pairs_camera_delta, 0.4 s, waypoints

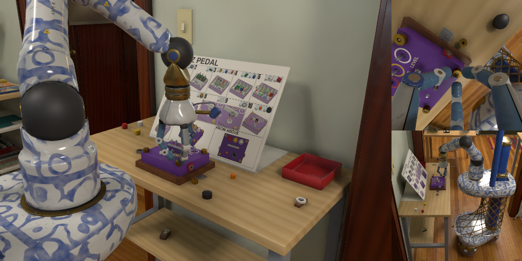R -43 62 903, 0 94 34, -60 27 -75, 20, tips 0 -18 146, 15 9 146, -15 9 147. Base. Camera 432, 0 -94 -34

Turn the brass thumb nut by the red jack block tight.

position x=+1 y=+0 z=+0 rotation rx=+0.0 ry=-44.2 rz=-15.7 grip=+1 thumb thumb_x=+0 thumb_y=-1 thumb_z=+0 index index_x=+0 index_y=+0 index_z=+0 middle middle_x=+0 middle_y=+0 middle_z=+0 | base forward=+0 left=+0 turn_left=+0.0
